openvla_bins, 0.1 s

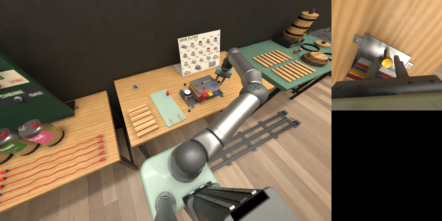R 422 -227 882, -1 57 82, 85 44 -30, 33. Base. Camera 677, 0 -56 -83

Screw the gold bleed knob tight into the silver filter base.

128 128 128 128 124 122 77 128 128 128
